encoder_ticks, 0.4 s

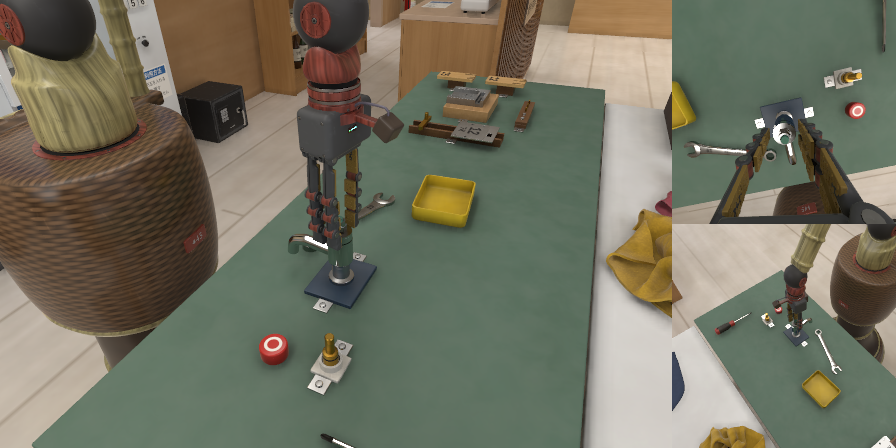R joints 4 9 34 105 0 31 -167, 502 -32 932, 0 0 -100, -29 -96 0, 46. Torso joints 256. Camera 695 -522 1302, -31 76 -58, 94 35 -4
2093,2148,2439,3247,2045,2402,153,46,256

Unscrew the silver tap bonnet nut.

2095,2149,2440,3247,2045,2402,151,46,256
